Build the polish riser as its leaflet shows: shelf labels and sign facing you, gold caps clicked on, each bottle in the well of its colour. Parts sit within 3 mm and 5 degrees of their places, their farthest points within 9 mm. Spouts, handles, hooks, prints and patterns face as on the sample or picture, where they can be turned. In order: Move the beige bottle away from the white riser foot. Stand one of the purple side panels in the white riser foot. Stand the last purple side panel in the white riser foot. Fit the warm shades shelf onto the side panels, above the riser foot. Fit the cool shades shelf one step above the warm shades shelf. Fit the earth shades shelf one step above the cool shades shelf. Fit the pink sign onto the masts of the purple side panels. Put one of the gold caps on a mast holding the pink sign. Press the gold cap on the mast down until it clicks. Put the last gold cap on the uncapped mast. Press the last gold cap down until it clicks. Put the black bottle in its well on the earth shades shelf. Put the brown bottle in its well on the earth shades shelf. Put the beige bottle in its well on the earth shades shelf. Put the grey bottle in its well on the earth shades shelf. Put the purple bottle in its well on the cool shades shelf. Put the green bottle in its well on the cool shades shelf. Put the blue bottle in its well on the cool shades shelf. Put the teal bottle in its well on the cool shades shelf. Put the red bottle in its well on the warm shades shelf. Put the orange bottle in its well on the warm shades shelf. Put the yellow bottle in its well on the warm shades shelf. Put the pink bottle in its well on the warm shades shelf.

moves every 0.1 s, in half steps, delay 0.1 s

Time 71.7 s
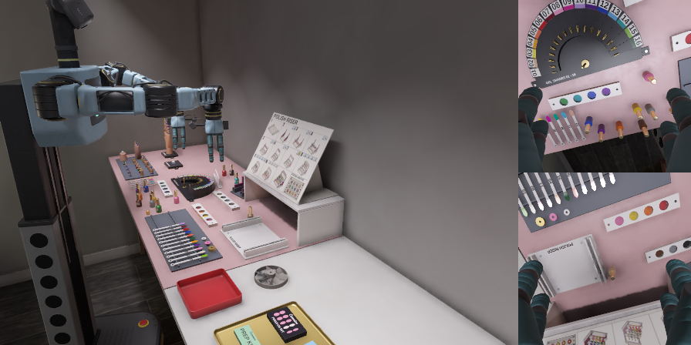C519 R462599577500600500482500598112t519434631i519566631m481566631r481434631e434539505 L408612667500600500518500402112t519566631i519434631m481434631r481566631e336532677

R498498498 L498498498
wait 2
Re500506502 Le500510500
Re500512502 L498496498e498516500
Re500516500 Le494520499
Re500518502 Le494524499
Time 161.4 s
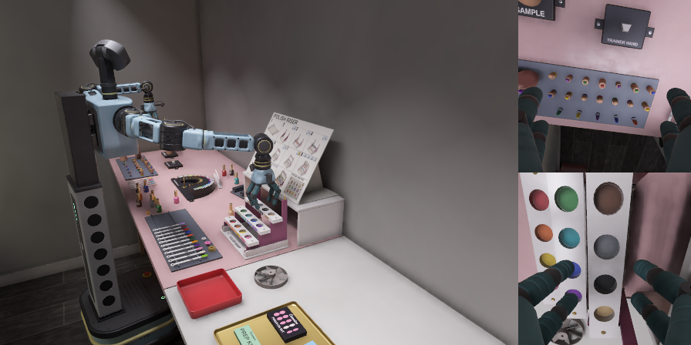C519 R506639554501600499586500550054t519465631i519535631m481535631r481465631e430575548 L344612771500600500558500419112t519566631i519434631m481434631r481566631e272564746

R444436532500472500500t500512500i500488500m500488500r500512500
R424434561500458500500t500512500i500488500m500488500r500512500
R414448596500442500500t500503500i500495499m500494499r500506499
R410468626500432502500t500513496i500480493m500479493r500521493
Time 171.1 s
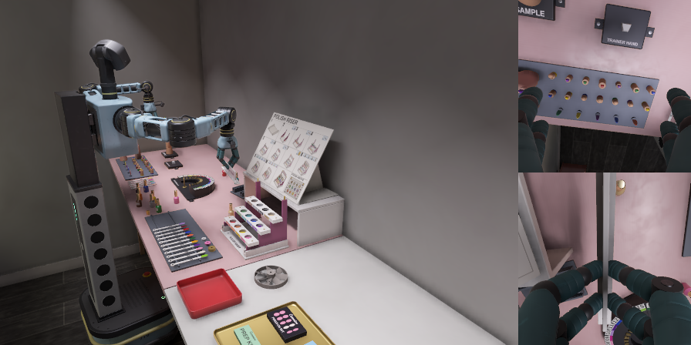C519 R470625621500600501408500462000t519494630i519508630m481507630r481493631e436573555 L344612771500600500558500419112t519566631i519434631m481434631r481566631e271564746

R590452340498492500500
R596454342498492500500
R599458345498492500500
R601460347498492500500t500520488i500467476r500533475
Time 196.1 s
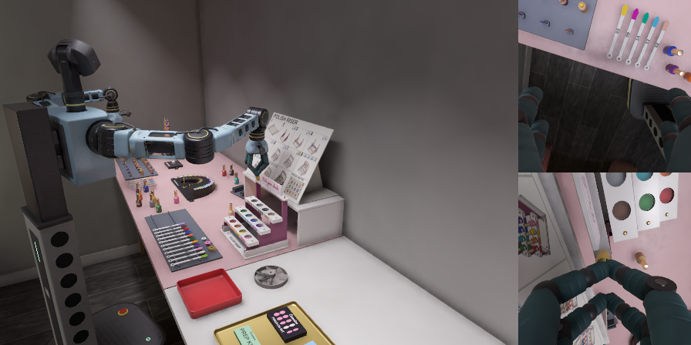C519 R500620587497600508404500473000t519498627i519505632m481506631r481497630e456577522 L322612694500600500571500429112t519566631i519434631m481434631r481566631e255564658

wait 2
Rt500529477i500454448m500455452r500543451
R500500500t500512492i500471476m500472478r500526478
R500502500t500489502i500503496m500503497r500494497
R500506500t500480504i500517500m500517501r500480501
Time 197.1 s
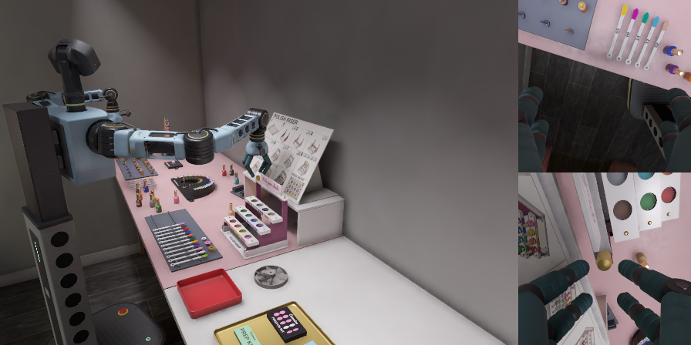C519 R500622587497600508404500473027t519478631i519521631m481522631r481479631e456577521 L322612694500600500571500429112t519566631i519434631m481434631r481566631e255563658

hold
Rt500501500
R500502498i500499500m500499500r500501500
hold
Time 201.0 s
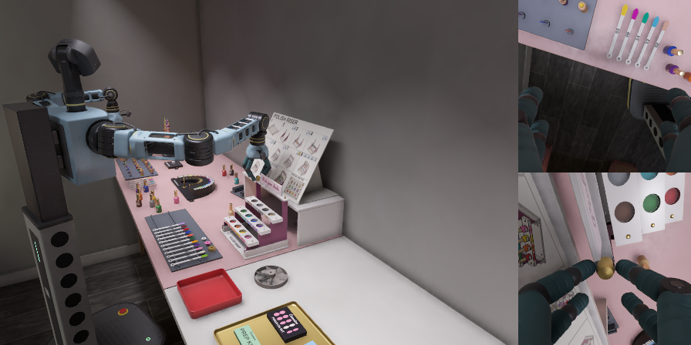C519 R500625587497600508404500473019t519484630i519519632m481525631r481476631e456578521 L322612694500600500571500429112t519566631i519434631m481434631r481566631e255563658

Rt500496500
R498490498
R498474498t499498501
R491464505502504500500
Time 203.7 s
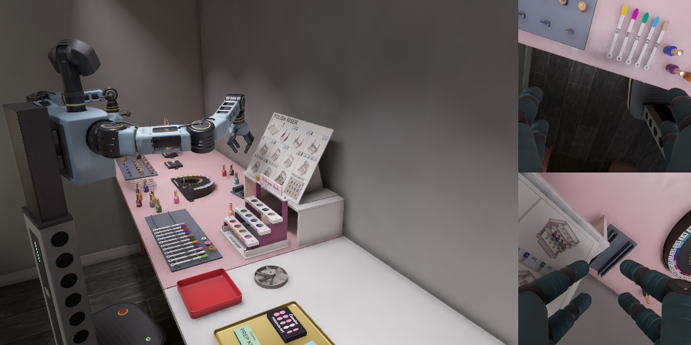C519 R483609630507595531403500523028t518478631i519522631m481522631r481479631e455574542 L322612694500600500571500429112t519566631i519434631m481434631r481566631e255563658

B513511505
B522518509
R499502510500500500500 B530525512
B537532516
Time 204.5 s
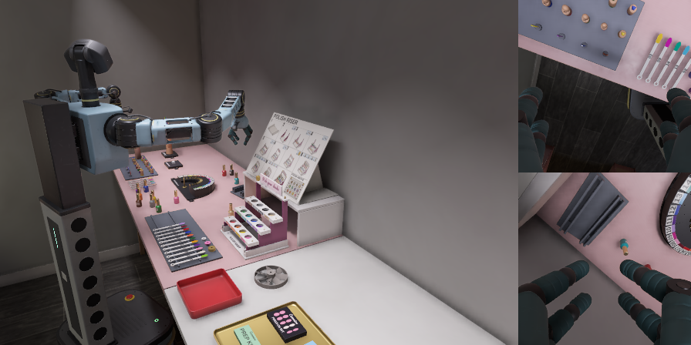C519 R480609669505595531401500517028t518478631i519522631m481522631r481479631e457574580 L315612723500600500575500434112t519566631i519434631m481434631r481566631e250564682

B550543521
B547541520
B543537519
B538532516
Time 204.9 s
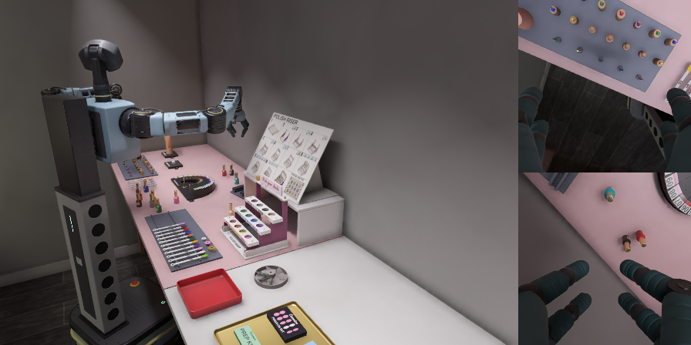C519 R475609706503595531401500511028t518478631i519522631m481522631r481479631e458574615 L306613750500600500579500439112t519566631i519434631m481434631r481566631e244563704

B532527513
B524520510
B515513507
hold
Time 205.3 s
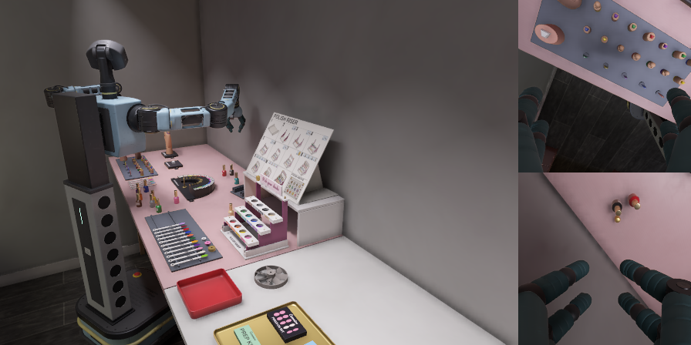C519 R470609730502595532400500507028t518478631i519522631m481522631r481479631e457574638 L299613767500600499582500442112t519566631i519434631m481434631r481566631e239563719

hold
hold
hold
hold
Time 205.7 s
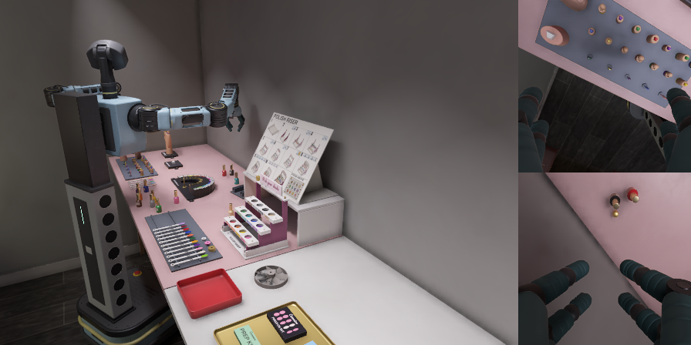C519 R469608732502595532400500506028t518478631i519522631m481522631r481479631e456574640 L298612767500600500582500443112t519566631i519434631m481434631r481566631e239563720

hold
hold
hold
hold
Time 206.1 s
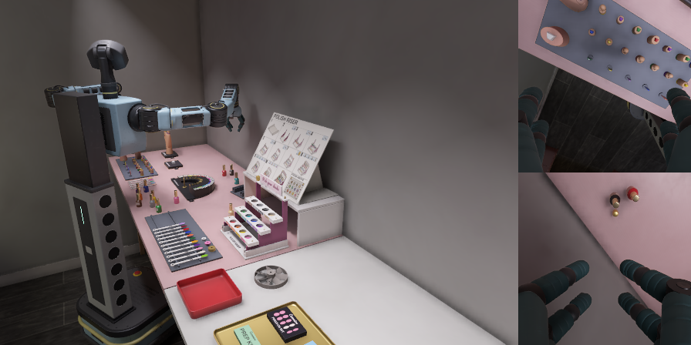C519 R469609733502595532400500506028t518478631i519522631m481522631r481479631e456574641 L298613768500600500582500443112t519566631i519434631m481434631r481566631e239563720

hold
hold
hold
R496522503502502500500
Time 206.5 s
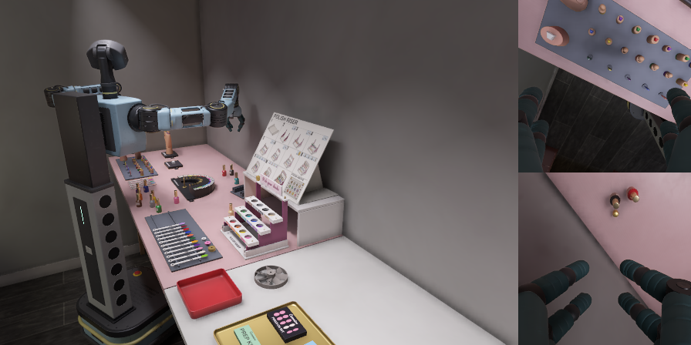C519 R469609732502595532400500506028t518478631i519522631m481522631r481479631e456574641 L299612768500600500582500443112t519566631i519434631m481434631r481566631e239563720

R491546509502506500500
R485586520504510498500
R480616530506512499500
R478638536506512499500
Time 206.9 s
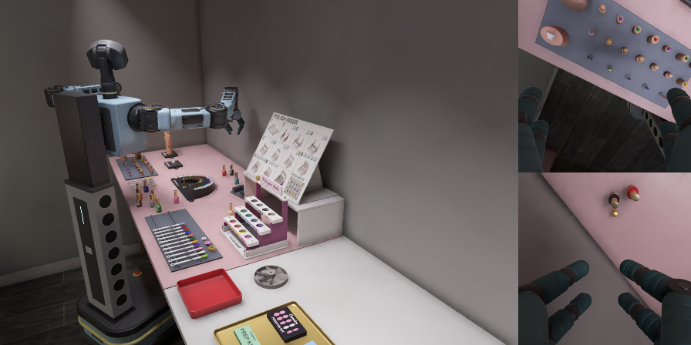C519 R468615734503595533400500509028t518478631i519522631m481522631r481479631e456577641 L298612768500600500582500443112t519566631i519434631m481434631r481566631e239563720

R475646537506512499500
R478648530506512499500
R483644522506510499500
R488634513
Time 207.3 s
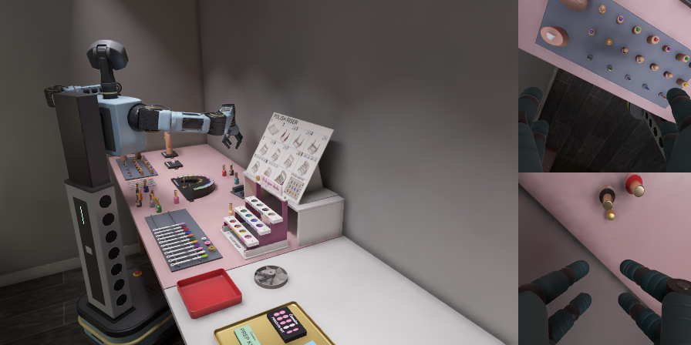C519 R465638740506594535401500516028t518478631i519522631m481522631r481479631e453586645 L299612768500600500582500443112t519566631i519434631m481434631r481566631e239563720

R493620505
R496594502502502500500
R498568498
R498538498
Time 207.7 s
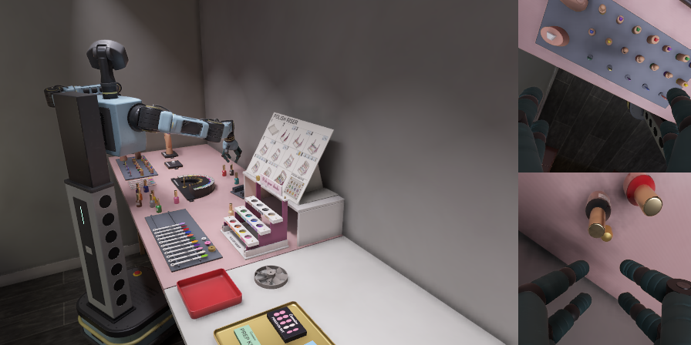C519 R463658743507593536402500518028t518478631i519522631m481522631r481479631e450594647 L299612768500600500582500443112t519566631i519434631m481434631r481566631e239563720

R500518496
hold
hold
hold
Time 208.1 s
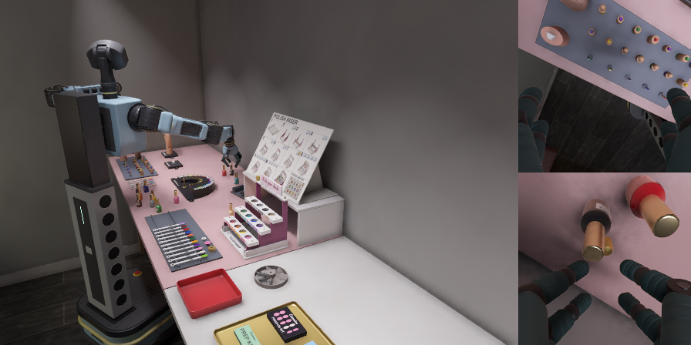C519 R463663742507593536402500519028t518478631i519522631m481522631r481479631e449596648 L298612768500600500582500443112t519566631i519434631m481434631r481566631e239563720

hold
R498516500
R496534500502502498500
R496544500
R496542498
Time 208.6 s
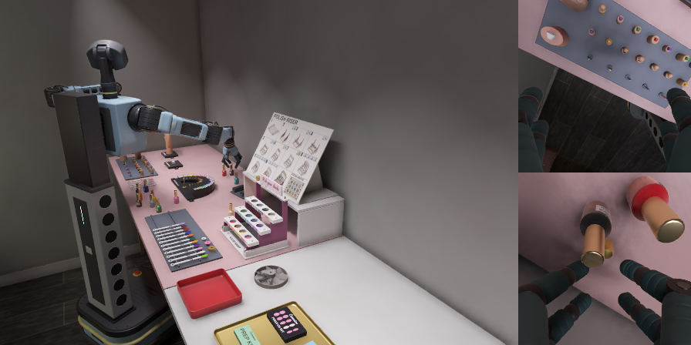C519 R463665743507593537402500519028t518478631i519522631m481522631r481479631e448597648 L298612768500600500582500443112t519566631i519434631m481434631r481566631e239563720

R498528498500500500500
hold
hold
hold
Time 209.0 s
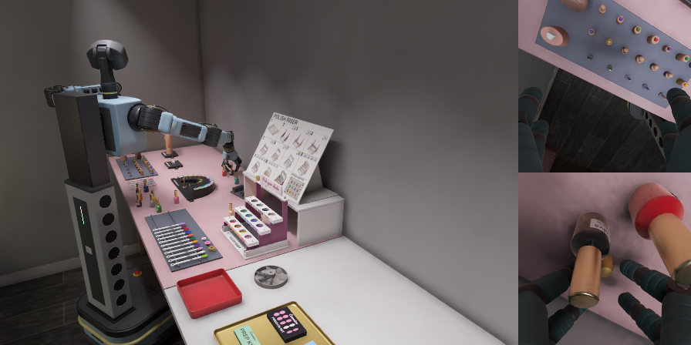C519 R463671743507593537402500519028t518478631i519522631m481522631r481479631e446599649 L298612768500600500582500443112t519566631i519434631m481434631r481566631e239563720

hold
Rt500506500i500497501
hold
Rt500507500
Rt500505500i500497501
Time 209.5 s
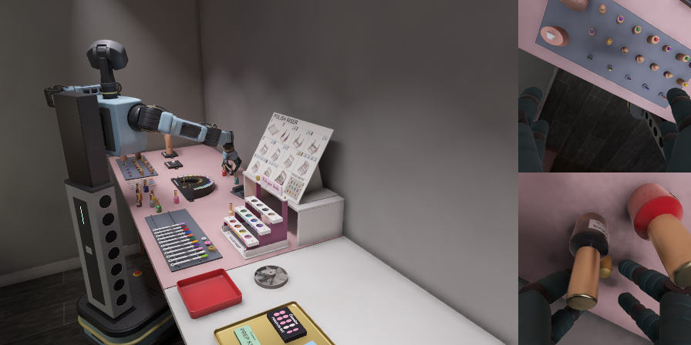C519 R462671743507593537402500519021t518483631i519520632m481522631r481479631e446600649 L298612768500600500582500443112t519566631i519434631m481434631r481566631e239563720

Ri500496500
hold
hold
hold
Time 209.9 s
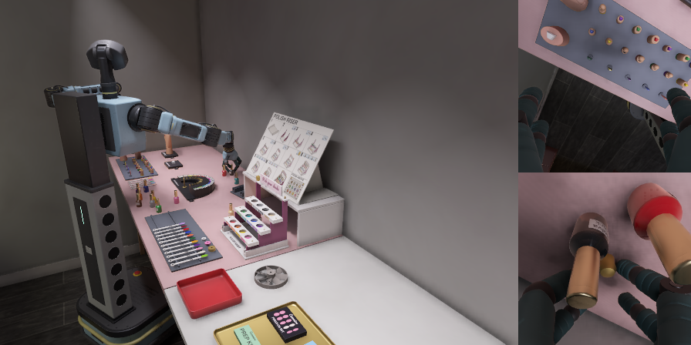C519 R462671743507593537402500519015t518487631i519518632m481522631r481479631e446599649 L298612768500600500582500443112t519566631i519434631m481434631r481566631e239563720

hold
R497474494500504500500
R493446491500506500500
R486412486502512500500i500498500
R482396480502516500500t501501499i500498500
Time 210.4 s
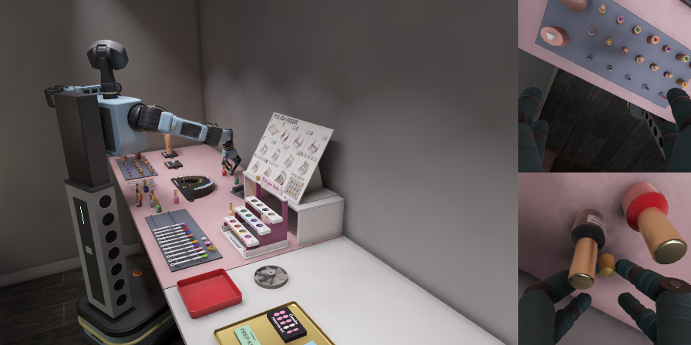C519 R462666742508593536402500522014t518487632i519517632m481522631r481479631e448598648 L299613768500600500582500443112t519566631i519434631m481434631r481566631e239563720

R484404480500516500500t501502498i500497500
R488424482500512500500t501503498
R493454489
Rt500502500i500497500
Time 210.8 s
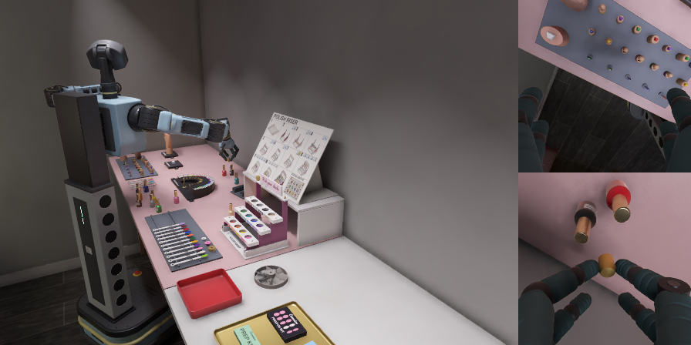C519 R459652740511592536404500529013t519488630i519517633m481522631r481479631e452593643 L298612768500600500582500443112t519566631i519434631m481434631r481566631e239563720

Rt499502501
Rt498501502
hold
hold
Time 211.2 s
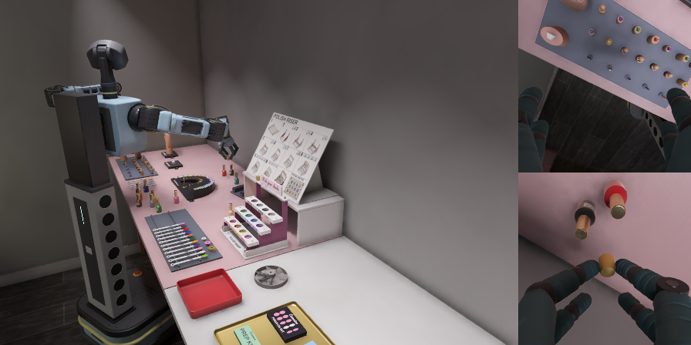C519 R459650739511593536405500530013t518488632i519517634m481522631r481479631e453592643 L299612768500600500582500443112t519566631i519434631m481434631r481566631e239563720

R498470482500508500500
R499438462500518500500
R500400436500528500500e530456449
R505378412500536500500
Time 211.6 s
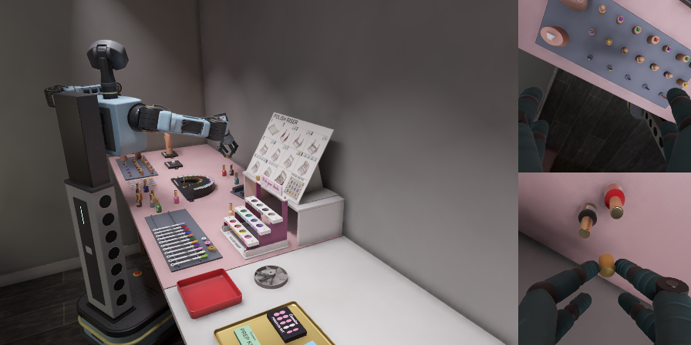C519 R459645736514593535406500535013t517488633i519517634m481522631r481479631e454590641 L299613768500600500582500443112t519566631i519434631m481434631r481566631e239563720

R513374389500542502500
R524382372498546502500
R533400357498548502500
R543414348498548502500
